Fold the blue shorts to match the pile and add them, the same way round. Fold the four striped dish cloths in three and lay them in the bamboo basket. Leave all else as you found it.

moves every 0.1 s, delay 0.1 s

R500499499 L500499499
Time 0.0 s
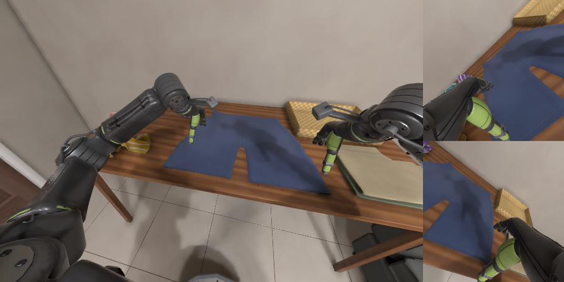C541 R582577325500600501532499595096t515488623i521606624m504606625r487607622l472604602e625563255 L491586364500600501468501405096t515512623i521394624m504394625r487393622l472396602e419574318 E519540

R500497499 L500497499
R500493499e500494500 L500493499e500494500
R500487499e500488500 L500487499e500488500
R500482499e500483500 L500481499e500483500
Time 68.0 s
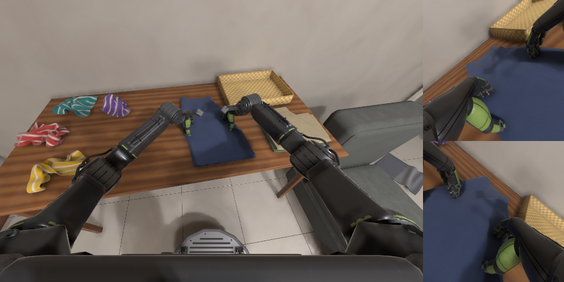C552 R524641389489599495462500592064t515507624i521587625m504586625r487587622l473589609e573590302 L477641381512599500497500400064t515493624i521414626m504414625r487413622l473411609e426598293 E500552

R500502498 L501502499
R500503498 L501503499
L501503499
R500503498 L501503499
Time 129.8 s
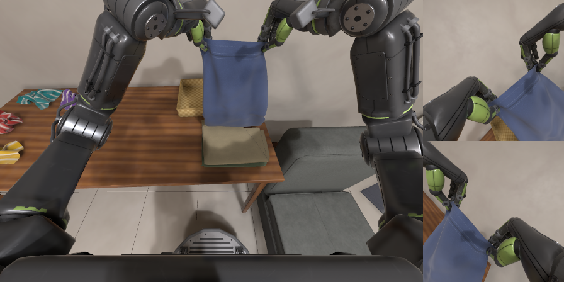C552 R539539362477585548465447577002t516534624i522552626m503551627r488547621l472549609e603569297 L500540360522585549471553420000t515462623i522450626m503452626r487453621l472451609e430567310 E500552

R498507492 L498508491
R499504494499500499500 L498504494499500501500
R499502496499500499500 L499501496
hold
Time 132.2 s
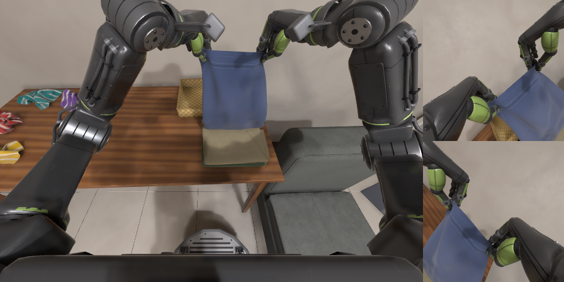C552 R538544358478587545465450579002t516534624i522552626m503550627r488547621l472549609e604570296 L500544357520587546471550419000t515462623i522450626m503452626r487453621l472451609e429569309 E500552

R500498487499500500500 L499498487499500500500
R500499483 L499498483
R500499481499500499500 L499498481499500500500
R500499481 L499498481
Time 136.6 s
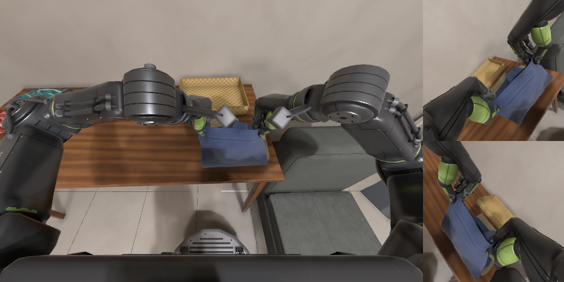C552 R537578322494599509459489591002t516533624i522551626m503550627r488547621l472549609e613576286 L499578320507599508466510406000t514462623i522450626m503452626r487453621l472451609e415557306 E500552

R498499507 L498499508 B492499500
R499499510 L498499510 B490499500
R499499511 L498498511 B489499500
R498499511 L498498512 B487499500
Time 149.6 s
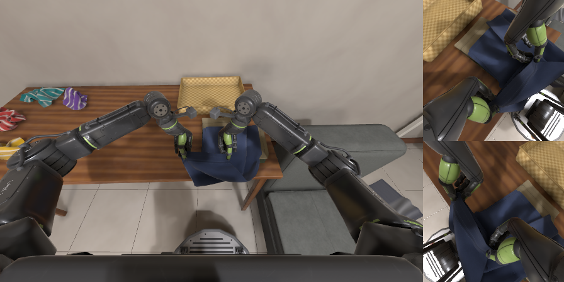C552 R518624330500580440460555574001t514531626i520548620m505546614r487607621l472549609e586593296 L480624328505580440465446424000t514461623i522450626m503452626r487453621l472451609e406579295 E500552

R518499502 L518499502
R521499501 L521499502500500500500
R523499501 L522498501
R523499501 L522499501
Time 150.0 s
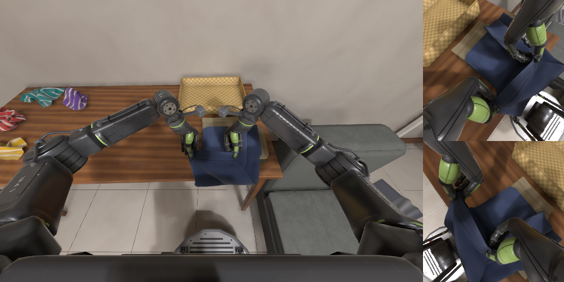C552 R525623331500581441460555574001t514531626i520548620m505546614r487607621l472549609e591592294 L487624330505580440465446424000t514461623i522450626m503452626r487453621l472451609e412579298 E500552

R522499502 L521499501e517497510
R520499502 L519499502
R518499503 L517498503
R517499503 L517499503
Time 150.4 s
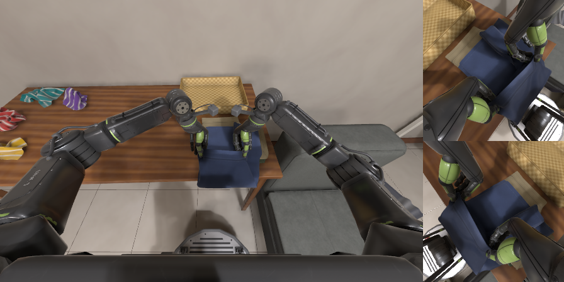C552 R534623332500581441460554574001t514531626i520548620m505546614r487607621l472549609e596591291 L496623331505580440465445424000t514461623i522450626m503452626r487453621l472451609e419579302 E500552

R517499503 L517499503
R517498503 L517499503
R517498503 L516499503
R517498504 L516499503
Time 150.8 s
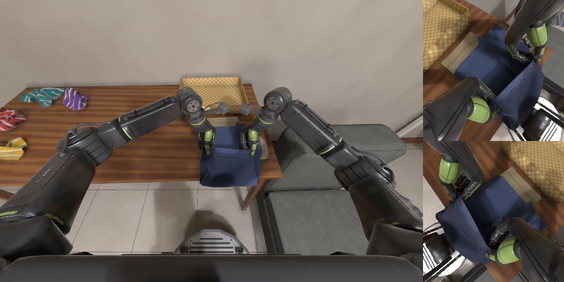C552 R542623334500581441460555574001t514531626i520548620m505546614r487607621l472549609e600590289 L503623333505580440465445424000t514461623i522450626m503452626r487453621l472451609e426579305 E500552

R517499504 L517499503
R517498504 L517498504
R517498504 L516498504
R516498504 L515498503
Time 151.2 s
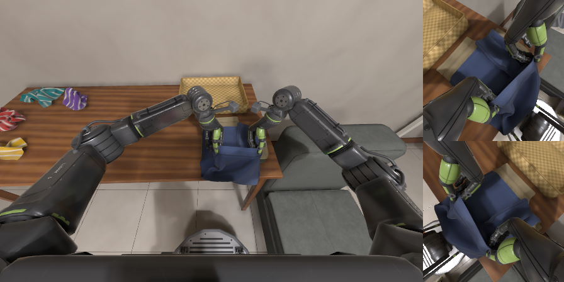C552 R549623336500581441460555574001t514531626i520548620m505546614r487607621l472549609e603589288 L511623335505580440465445424000t514461623i522450626m503452626r487453621l472451609e433579307 E500552

R514499503 L514499503
R511499502 L510499503
R507499501500500500500 L506499501
R503498500
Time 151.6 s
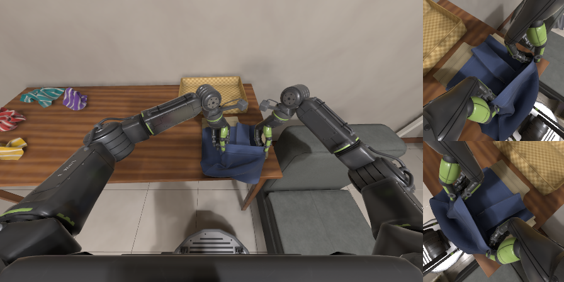C552 R555623338500581441460555574001t514531626i520548620m505546614r487607621l472549609e605587287 L517623337505580440465445424000t514461623i522450626m503452626r487453621l472451609e439578308 E500552

hold
hold
hold
R498496500 L497497500
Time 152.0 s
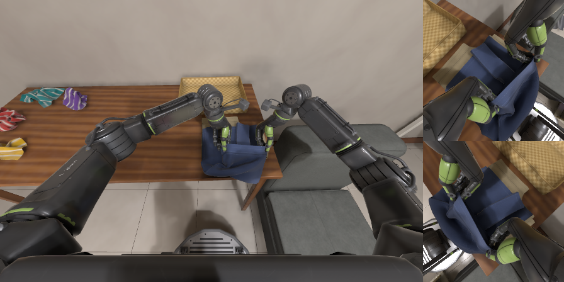C552 R556623338500580441460555574001t514531626i520548620m505546614r487607621l472549609e606587286 L518623337505580440465446424000t514461623i522450626m503452626r487453621l472451609e440578308 E500552

R495493501 L495493500502500500500
R491488502 L492488502503500500500
R489485503 L489484503504500500500
R487483504 L488483503505500500500
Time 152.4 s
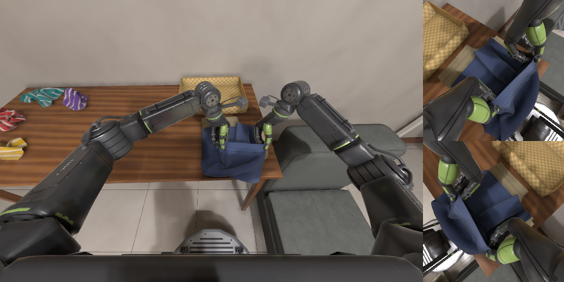C552 R554620339500581441460554574001t514531626i520548620m505546614r487607621l472549609e605587288 L515620338505582443465448422000t514461623i522450626m503452626r487453621l472451609e438577308 E500552

R486484505 L487484504505500500500
R486486506 L487487505504500500500
R486489506 L487489505505500501500
R486493507 L487493506505500501500
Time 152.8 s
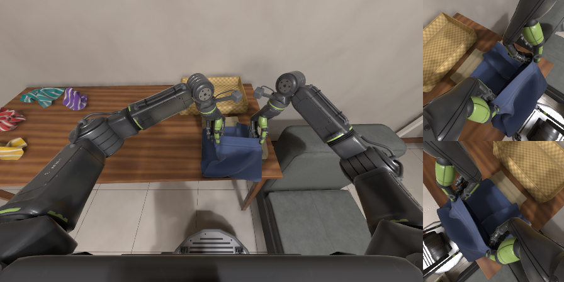C552 R548614342500580441460555574001t514531626i520548620m505546614r487607621l472549609e601584292 L510614340505586449465454418000t514461623i522450626m503452626r487453621l472451609e433574308 E500552

R485497507 L486496507504500500500
R484499509 L485498509504500500500
R483499511 L483499511504500500500
R482499513 L482499512504500500500e489496498
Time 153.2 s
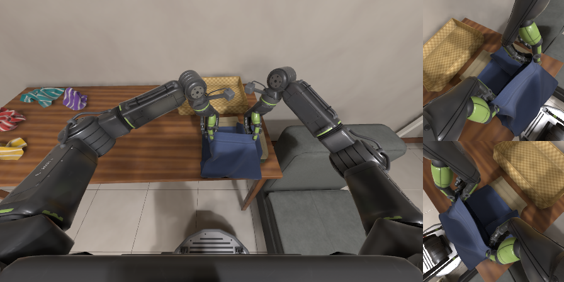C552 R542613346500580440460555574001t514531626i520548620m505546614r487607621l472549609e595583297 L504613344505589455466459416000t514461623i522450626m503452626r487453621l472451609e428573308 E500552

R482500514 L481500513504500500500e489496498
R482501515 L482500514504500500500e490498497
R483500515 L482501515504500500500e492500497
R483500514 L483501514504500500500e493499498
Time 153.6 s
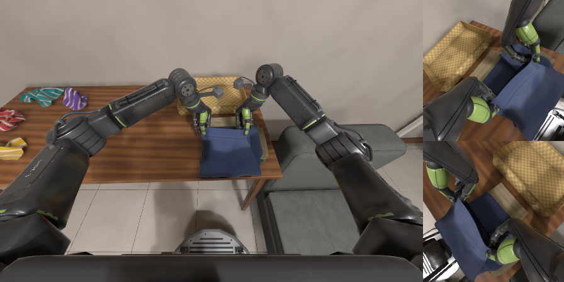C552 R535614352501580440460555573001t514531626i520548620m505546614r487607621l472549609e587581302 L497614351505592460466464413000t514461623i522450626m503452626r487453621l472451609e423572306 E500552

R485501513501500500500 L485501513504500500500
R487502511 L487501511504500500500
R489502509 L489501509504500500500
R492503506 L492503506503500500500
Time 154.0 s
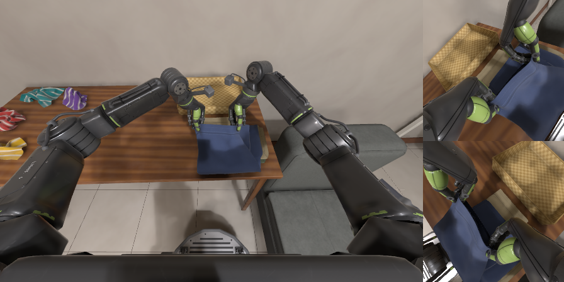C552 R528615358501580441460555574001t514531626i520548620m505546614r487607621l472549609e579579306 L491615356504594465465469412000t514461623i522450626m503452626r487453621l472451609e420571305 E500552

R495506504 L494505503503500500500
R497513502 L496512501
R498519500 L498519501
R499518499 L499518501
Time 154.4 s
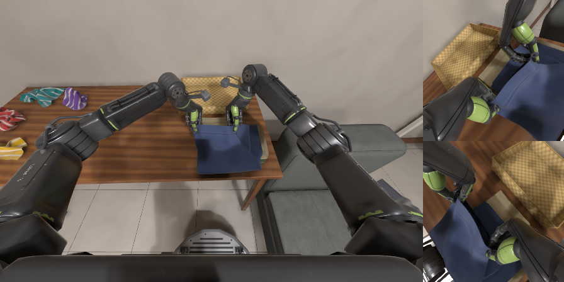C552 R526619360501581441460554574001t514531626i520548620m505546614r487607621l472549609e575579307 L488619358504595468465471411000t514461623i522450626m503452626r487453621l472451609e418573304 E500552

R501512500 L501512500
R506505501 L505505501
R511501500 L510501500
R517499500 L517499500
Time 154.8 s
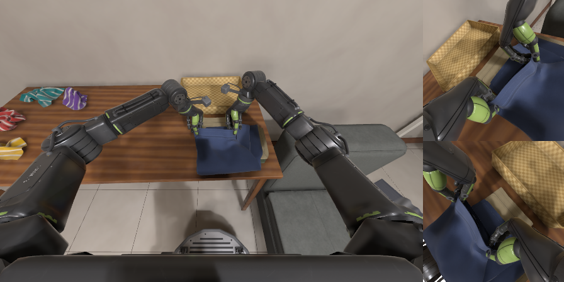C552 R528624361501581441460554574001t514531626i520548620m505546614r487607621l472549609e574581306 L490624359504595468465471411000t514461623i522450626m503452626r487453621l472451609e420576303 E500552

R521499500 L521498500
R524499500 L524498500
R524499499 L524499499
R524498498e514496497 L523499499
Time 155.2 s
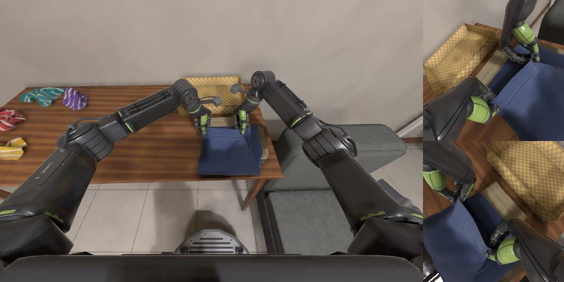C552 R536624361501581441460554574001t514531626i520548620m505546614r487607621l472549609e579581305 L499624360504595468465471411000t514461623i522450626m503452626r487453621l472451609e426576306 E500552

R522498498 L522499498
R522498498 L522499497
R523500497 L523500497
R524499497 L523499497
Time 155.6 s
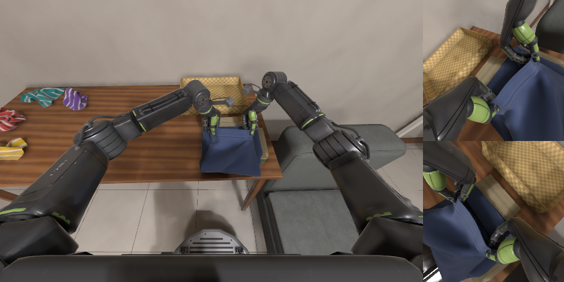C552 R546625361501581441460554574001t514531626i520548620m505546614r487607621l472549609e585581303 L508625359504595468465471411000t514461623i522450626m503452626r487453621l472451609e434576308 E500552

R524499497 L524500497
R522500497 L522500497e520496504
R520500497 L520500497
R515499498 L514499498
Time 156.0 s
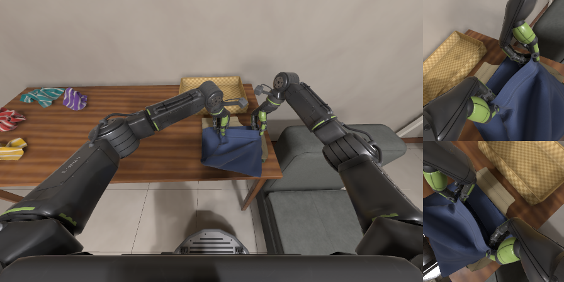C552 R556625360500581441460554574001t514531626i520548620m505546614r487607621l472549609e590581300 L518625358504595468465471411000t514461623i522450626m503452626r487453621l472451609e443576309 E500552

R510499498 L509499497
R504499496 L503499496
R499499493 L499499493
R496498488 L496499488
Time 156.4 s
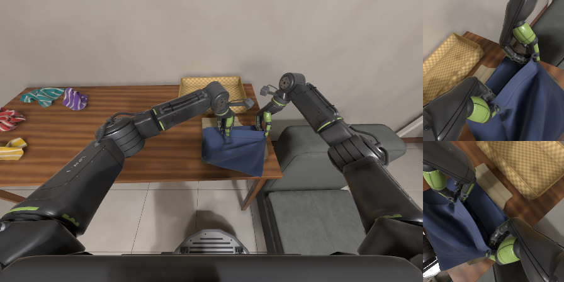C552 R560625359500581441460554574001t514531626i520548620m505546614r487607621l472549609e593581299 L522625357504595468465471411000t514461623i522450626m503452626r487453621l472451609e446575310 E500552

R495498484 L495499483
R494498479 L494499480
R493498476 L493499477
R494499475 L493499475
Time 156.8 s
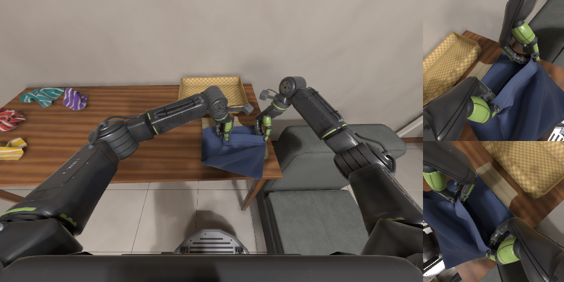C552 R558625352501581441460554574001t514531626i520548620m505546614r487607621l472549609e597584295 L520625350504595468465472411000t514461623i522450626m503452626r487453621l472451609e442577309 E500552

R494499475 L494498475
R495498477e512503489 L494499476
R496498478 L495499478
R496499479 L496498479
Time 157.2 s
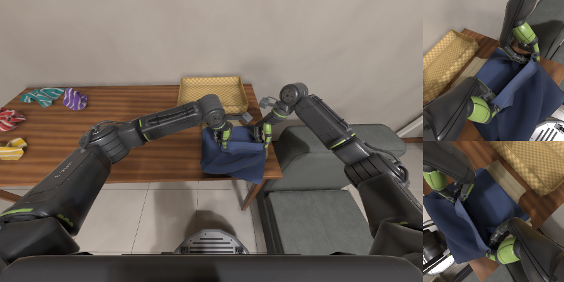C552 R556625342501581441460554574001t514531626i520548620m505546614r487607621l472549609e603586289 L518625340505595469465472410000t514461623i522450626m503452626r487453621l472451609e435579307 E500552

R497499480 L497498480
R498498480 L497499480e494500499
R497498480 L497499480
R497498480 L497498481
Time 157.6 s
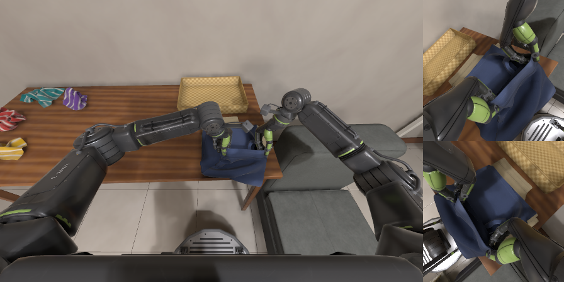C552 R555624333501581441460554574001t514531626i520548620m505546614r487607621l472549609e608588284 L517624332505595468465472410000t514461623i522450626m503452626r487453621l472451609e432580306 E500552

R497498481 L497498480
R498498481 L497499480
R498497481 L497498481
R498497481 L497497481
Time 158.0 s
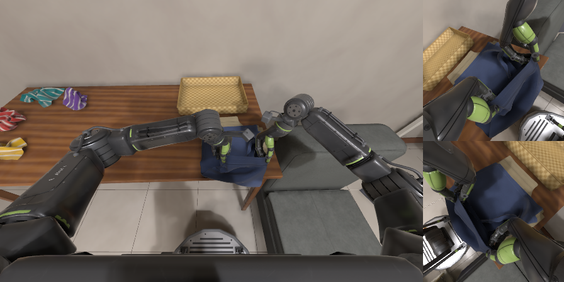C552 R554624325501581441460554574001t514531626i520548620m505546614r487607621l472549609e611589280 L516624324505595468465472411000t514461623i522450626m503452626r487453621l472451609e430581305 E500552

R497497481 L498497481
R498495481 L498496481
R498494481 L498494481
R498493482 L498493481
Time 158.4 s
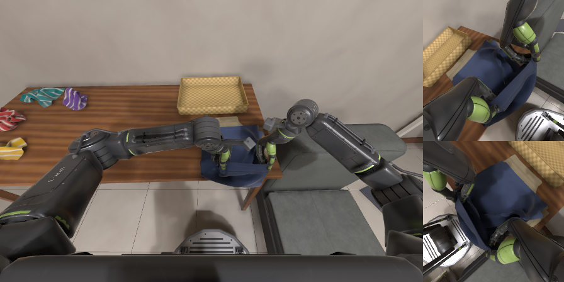C552 R553623318500581441460554574001t514531626i520548620m505546614r487607621l472549609e615589276 L516623316505595468465472410000t514461623i522450626m503452626r487453621l472451609e429582305 E500552

R498493483 L498493483
R499494487 L498495487
R499496492 L499496491
R499497496
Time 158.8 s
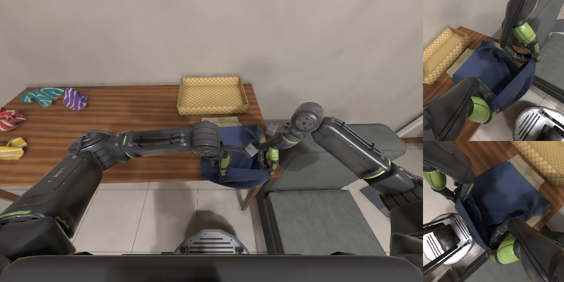C552 R553621312500581441460554574001t514531626i520548620m505546614r487607621l472549609e617588273 L515621310505595468465472410000t514461623i522450626m503452626r487453621l472451609e428583305 E500552

hold
hold
hold
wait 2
R496498498502500500500 L496499499
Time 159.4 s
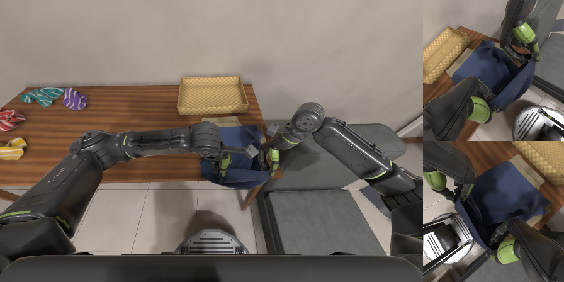C552 R553621311500581441460554574001t514531626i520548620m505546614r487607621l472549609e618588272 L515620310505595468465472411000t514461623i522450626m503452626r487453621l472451609e429583304 E500552

R493498498505500500500 L492498499501500500500
R487497498510500500500 L486498498503500500500e487495498
R482496497514500500500 L481497498505500501500
R479496496516500500500 L477497498505499501500
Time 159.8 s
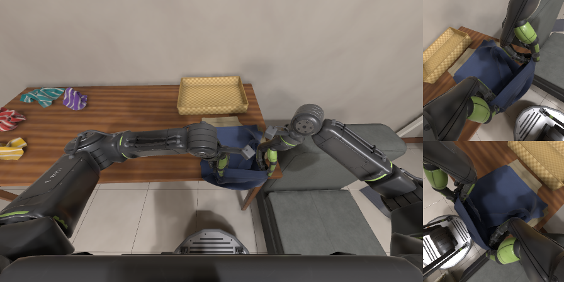C552 R550620311500585447460548578001t514531626i520548620m505546614r487607621l472549609e618588272 L512620309504595470465473410000t514461623i522450626m503452626r487453621l472451609e425582304 E500552

R479496496517500501500 L477497498505499500500
R479496497517500501500 L478497498505500500500
R481496497515500501500 L479497498505500500500
R485497497511500500500 L484498499503500500500
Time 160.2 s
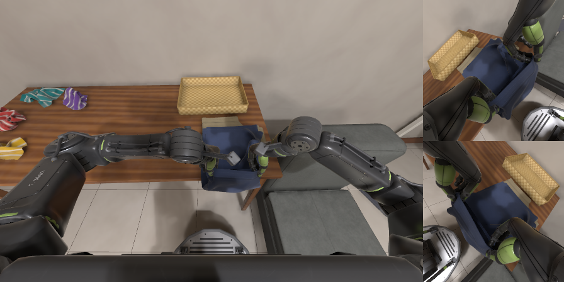C552 R541619311500595470460527587001t514531626i520548620m505546614r487607621l472549609e617590271 L503619309504597478466480408000t514461623i522450626m503451626r487453621l472451609e417580301 E500552

R490498498508500500500 L489498499502500501500
hold
R499499499
hold
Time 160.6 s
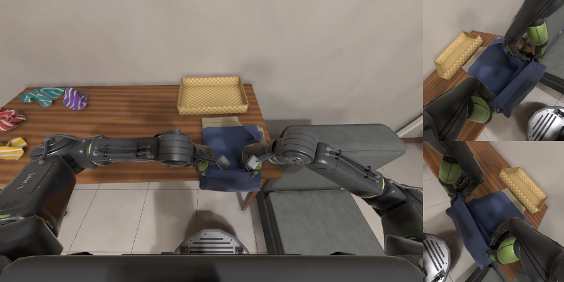C552 R537619311499598482459516590001t514531626i520548620m505546614r487607621l472549609e615593272 L499619309503598481466483407000t514461623i522450626m503451626r487453621l472451609e413580299 E500552

hold
hold
B497500500
B485499500
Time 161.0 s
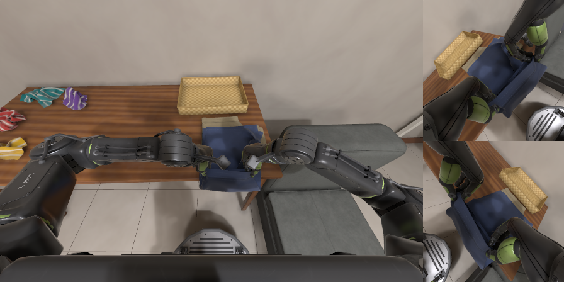C552 R537619311499598481459517590001t514531626i520548620m505546614r487607621l472549609e615593272 L499619309503598481466483407000t514461623i522450626m503451626r487453621l472451609e413580299 E500552

B470499500
L499497494 B457498499
B449498499
B450498500
